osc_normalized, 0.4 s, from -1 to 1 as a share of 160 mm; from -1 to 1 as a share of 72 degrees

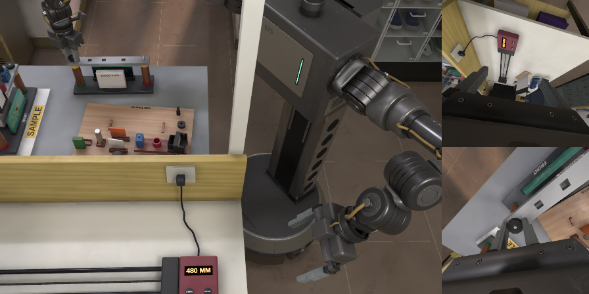R 546 -612 153, 0 0 -100, -46 89 0, 29. L 499 454 383, 47 -33 -82, 57 82 0, 110. Base. Camera 867 605 1226, -38 -44 -81, -79 61 4

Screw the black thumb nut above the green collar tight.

[0.008, 0.000, 0.000, 0.000, 0.000, 0.015, 0.66, 0.000, 0.000, 0.000, 0.000, 0.000, 0.000, -1.00, 0.000, 0.000, 0.000]
